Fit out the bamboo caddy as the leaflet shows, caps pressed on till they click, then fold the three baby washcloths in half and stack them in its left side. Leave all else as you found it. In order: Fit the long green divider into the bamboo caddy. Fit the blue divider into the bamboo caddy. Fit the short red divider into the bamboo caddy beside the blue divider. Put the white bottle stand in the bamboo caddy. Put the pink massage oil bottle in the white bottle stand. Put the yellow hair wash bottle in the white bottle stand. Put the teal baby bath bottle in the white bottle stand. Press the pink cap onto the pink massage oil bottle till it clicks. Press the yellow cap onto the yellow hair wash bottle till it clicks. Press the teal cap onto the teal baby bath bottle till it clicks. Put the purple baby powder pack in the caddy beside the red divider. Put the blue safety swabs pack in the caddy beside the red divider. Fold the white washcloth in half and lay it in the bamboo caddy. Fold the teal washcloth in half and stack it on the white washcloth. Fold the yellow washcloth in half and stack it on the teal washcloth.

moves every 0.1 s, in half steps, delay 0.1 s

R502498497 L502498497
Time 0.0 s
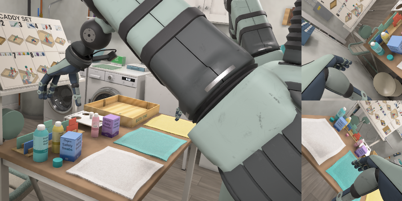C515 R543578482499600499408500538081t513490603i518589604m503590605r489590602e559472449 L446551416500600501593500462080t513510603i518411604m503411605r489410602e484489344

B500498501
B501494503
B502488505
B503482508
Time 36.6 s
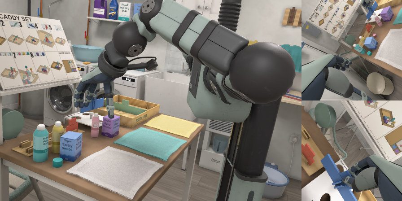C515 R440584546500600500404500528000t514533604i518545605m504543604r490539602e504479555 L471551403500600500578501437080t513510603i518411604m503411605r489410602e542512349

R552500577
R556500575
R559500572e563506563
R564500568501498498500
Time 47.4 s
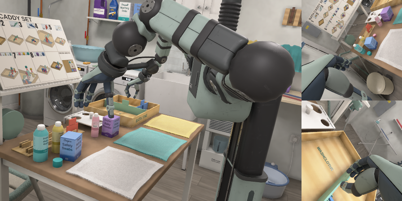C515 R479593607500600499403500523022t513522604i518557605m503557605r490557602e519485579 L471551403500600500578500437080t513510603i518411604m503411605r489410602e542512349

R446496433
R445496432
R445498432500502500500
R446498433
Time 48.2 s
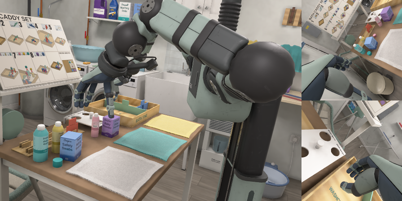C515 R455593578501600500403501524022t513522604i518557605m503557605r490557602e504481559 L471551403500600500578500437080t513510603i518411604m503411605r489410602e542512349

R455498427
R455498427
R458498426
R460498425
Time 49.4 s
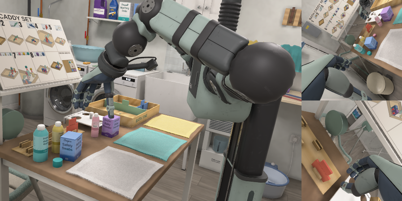C515 R429593527500600499403501525022t513522604i518557605m503557605r490557602e492485521 L471551403500600500578500437080t513510603i518411604m503411605r489410602e542512349

R478514443
R489520468
R496524491
R502522501
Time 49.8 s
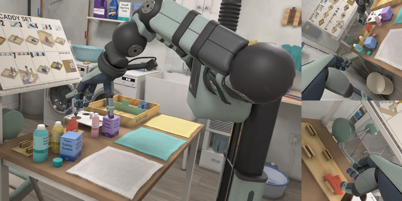C515 R425597517501600500403501525022t513522604i518557605m503557605r490557602e490490514 L471551403500600500578501437080t513510603i518411604m503411605r489410602e542512349

R501516503
R502506501
R503502502
hold
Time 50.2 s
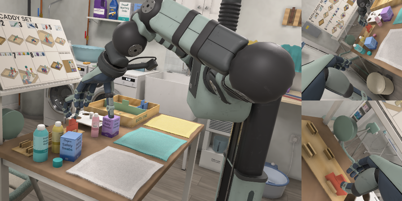C515 R424600517500600500403500525022t513522604i518557605m503557605r490557602e489493514 L471551403500600500578500437080t513510603i518411604m503411605r489410602e542512349

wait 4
R502500504
hold
hold
R502498504
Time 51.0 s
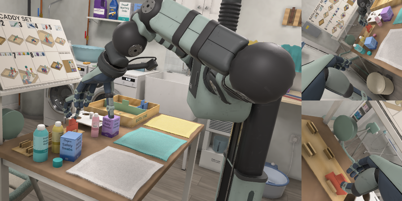C515 R425600517500600500403500525022t513522604i518557605m503557605r490557602e489493514 L471551403500600500578501437080t513510603i518411604m503411605r489410602e542512349

hold
R501500503
R502504501
R502510501
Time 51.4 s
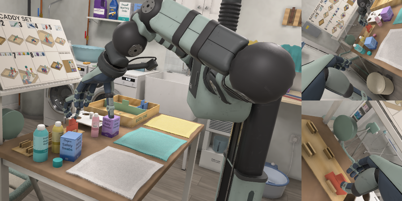C515 R425600517500600500403500525022t513522604i518557605m503557605r490557602e489493514 L471551403500600500578501437080t513510603i518411604m503411605r489410602e542512349

R502514501
R501514503502500501500
R501516503
R502514501
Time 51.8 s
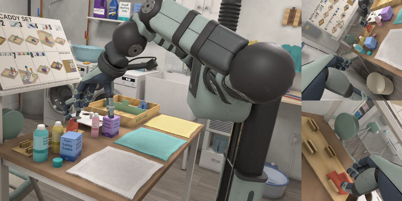C515 R424603517500600500403500525022t513522604i518557605m503557605r490557602e487496514 L471551403500600500578501437080t513510603i518411604m503411605r489410602e542512349

R501510503
R502508504
hold
hold
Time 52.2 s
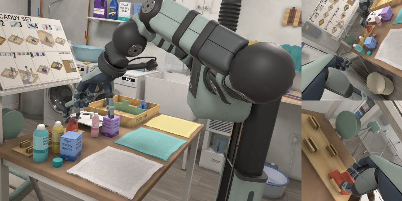C515 R424606518500600500403500525022t513522604i518557605m503557605r490557602e486498514 L471551403500600500578501437080t513510603i518411604m503411605r489410602e542512349

R502498501
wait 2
Rm500499500r500499500
Rt500504500i500496500m500495500r500496500
hold
Rt500504500i500496500m500495500r500495500
Rt500503500i500496500m500495500r500495500
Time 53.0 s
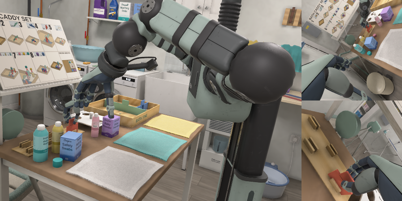C515 R424606517500600500403500525015t513525604i518553605m503553605r490553602e486498514 L471551403500600500578501437080t513510603i518411604m503411605r489410602e542512349

Rt500503500i500496500m500495500r500495500
Rt500503500i500495500m500495500r500495500
Rt500503500i500495500m500495500r500495500
Rt500503500i500495500m500495500r500495500
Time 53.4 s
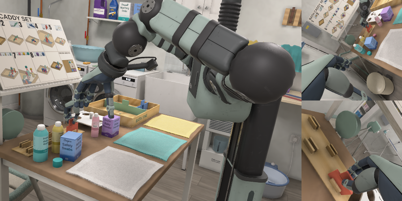C515 R424606517500600500403500525006t513529604i518548605m503547605r490547602e486498514 L471551403500600500578501437080t513510603i518411604m503411605r489410602e542512349

Rt500504500i500495500m500496500r500496500
Rt500504499i500496499m500499499r500496500
Rt502518493i499490495m501495497r500496500
Rt504530484i498483491m501492495
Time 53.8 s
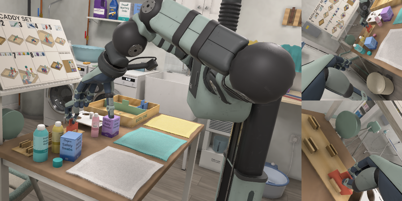C515 R424606517500600500403500525002t513530605i518545606m503544605r490542602e486498514 L471551403500600500578501437080t513510603i518411604m503411605r489410602e542512349

Rt505534479i498481489m501490494r501494497
Rt504534480i498479489m500489494r501493497
hold
Rr501495498
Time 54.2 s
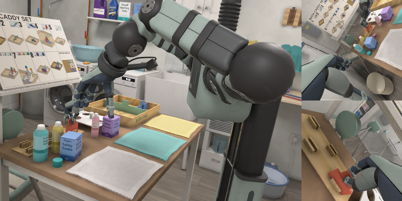C515 R424606518500600500403500525000t515532604i518545605m507543605r489539602e486498514 L471551403500600500578500437080t513510603i518411604m503411605r489410602e542512349

Rm497489494
hold
R503498502
R503490502
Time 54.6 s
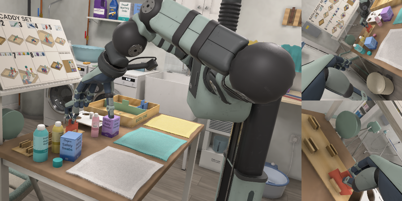C515 R424606517500600500403500525000t515532604i517544605m505542605r490539602e486498514 L471551403500600500578501437080t513510603i518411604m503411605r489410602e542512349

R503480502
R502470501
R502460501
R502454501
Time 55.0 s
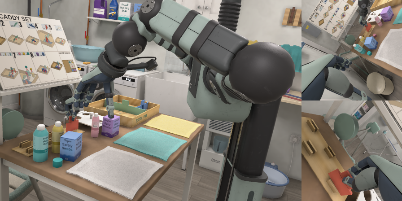C515 R424601517500600500403500525000t515532604i517545605m505542605r490538602e488495514 L471551403500600500578500437080t513510603i518411604m503411605r489410602e542512349

R503452502
R505450508
R510452515498504499500
R522466541498512499500
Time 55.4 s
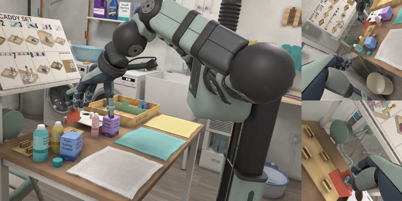C515 R425591518500600500403500525000t515533604i517545605m505542605r490538602e492487514 L471551403500600500578501437080t513510603i518411604m503411605r489410602e542512349

R535482567500522500500
R543492581500526500500
R544494582500526500500
R544494582500526500500
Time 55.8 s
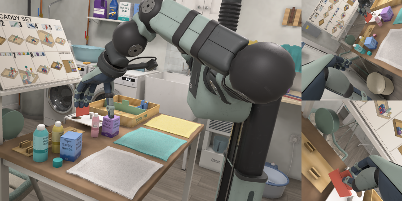C515 R432587532500600500408500540000t515533604i517545605m505542605r490538602e495481519 L471551403500600500578501437080t513510603i518411604m503411605r489410602e542512349

R544494582500526500500t501533480i498478488
R544494582500526500500
R545494580500526500500
R546494579500526500500
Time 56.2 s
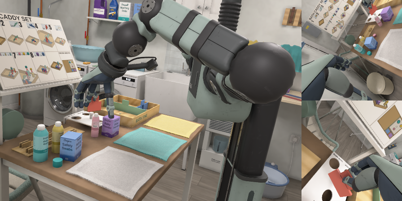C515 R442586549500600500418500558000t515532604i518545605m505542605r490538602e497478527 L471551403500600500578501437080t513510603i518411604m503411605r489410602e542512349

R550496576502528501500
R554496574502528501500
R555496568500528500500
R557498561500530500500
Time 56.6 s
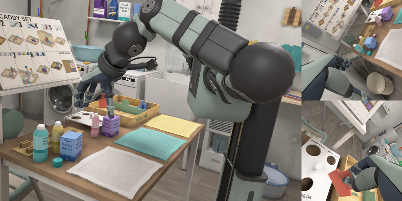C515 R452585566500600500432500573000t515532604i518545605m505542605r490538602e500476534 L471551403500600500578501437080t513510603i518411604m503411605r489410602e542512349

R555498556500532500500
R557498552500532500500
R560498552500532500500
R561500550500532500500
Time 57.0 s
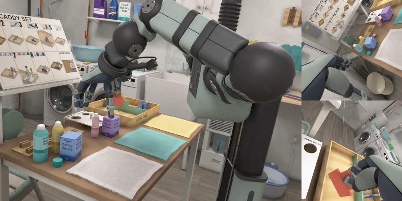C515 R465585577500600500451500587000t515532604i518545605m505542605r490538602e502474539 L471551403500600500578500437080t513510603i518411604m503411605r489410602e542512349

R561500550501532498500
R562500548500532500500
R562500548500530500500
R562500548500530500500
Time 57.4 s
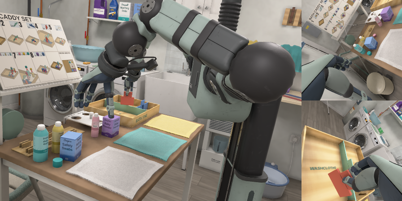C515 R478585588500600500474500596000t515532604i518545605m505542605r490538602e504473544 L471551403500600500578500437080t513510603i518411604m503411605r489410602e542512349

R562500548500532500500
R560500552500532500500
R556500554500530500500
R550500557500526500500
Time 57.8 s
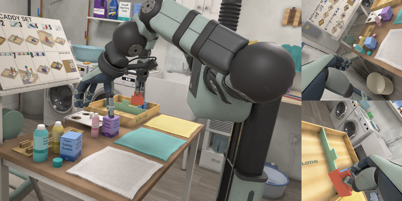C515 R491585599500600500497500600000t515532604i518545605m505542605r490538602e507474550 L471551403500600500578501437080t513510603i518411604m503411605r489410602e542512349

R548500561500520500500
R543500565500516500500
R539500567502516501500t500533480m499491495r501496498
R538500569500514500500
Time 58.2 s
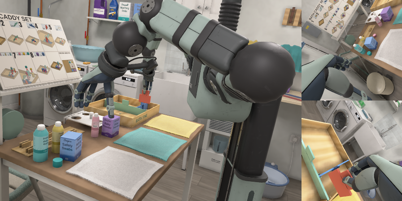C515 R500586613500600500512500599000t515532604i518545605m505542605r490538602e511475559 L471551403500600500578500437080t513510603i518411604m503411605r489410602e542512349

R536502565501514498500
R529510550501512498500
R518518532500508500500
R508522514
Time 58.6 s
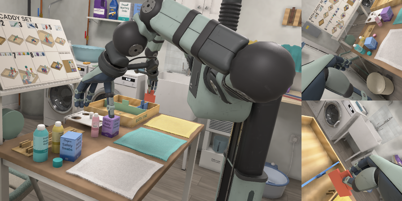C515 R507587625501600500522500598000t515532604i518545605m506542605r490538602e513478567 L471551403500600500578500437080t513510603i518411604m503411605r489410602e542512349

R505522503
R503516499
R501512498
hold
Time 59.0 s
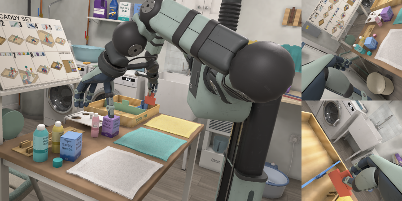C515 R507592626500600500523500597000t515532604i518545605m506542605r490538602e512482570 L471551403500600500578500437080t513510603i518411604m503411605r489410602e542512349

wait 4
R501498498
hold
hold
hold
R501500498502498501500
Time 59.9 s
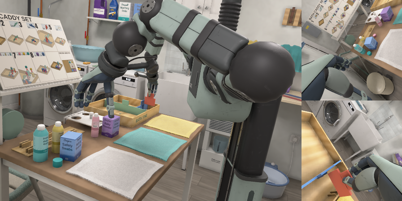C515 R507592626500600500522500597000t515532604i518545605m506542605r490538602e512483570 L471551403500600500578500437080t513510603i518411604m503411605r489410602e542512349

hold
R501502498502496501500
R498502499503494499500
R498502499503494499500
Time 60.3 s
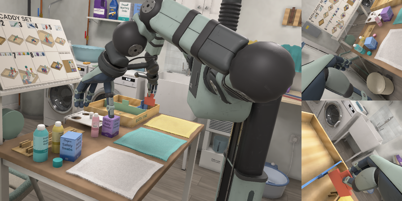C515 R507593626500600501520499598000t515532604i518545605m506542605r490538602e511483570 L471551403500600500578500437080t513510603i518411604m503411605r489410602e542512349

R498502499503494499500
R498504499502494501500
R498504499502494501500
R500502500503496499500
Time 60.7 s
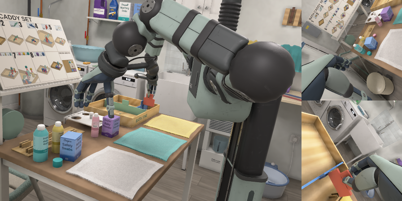C515 R506593626500600503516497599000t515532604i518545605m506542605r490538602e511484570 L471551403500600500578500437080t513510603i518411604m503411605r489410602e542512349

R500500500503496499500t499533480r501495497
hold
hold
R503500499
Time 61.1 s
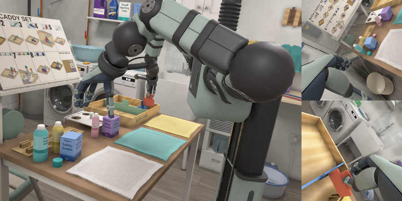C515 R505594626500600504513496599000t514532604i518545605m505542605r489538601e510484570 L471551403500600500578500437080t513510603i518411604m503411605r489410602e542512349

hold
R502502501
R502506501
R502508501498500499500r502494497
R502508501
